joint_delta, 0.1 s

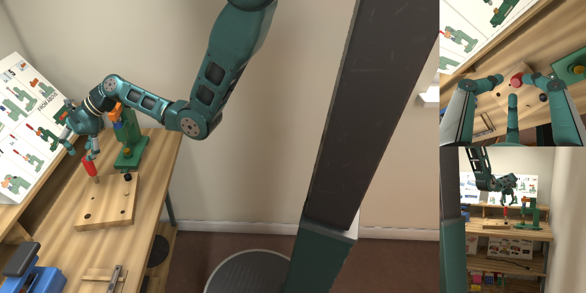R joints 4 18 84 48 -60 119, 599 70 994, 32 21 -92, -63 -68 -37, 40, tips 0 -28 153, 24 14 152, -24 14 153. Torso joints 841. Base. Camera -69 479 1543, 33 -69 -65, -91 -41 -4

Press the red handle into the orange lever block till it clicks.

R495505494488505521500t500500500i500500500m500500500 B500500500
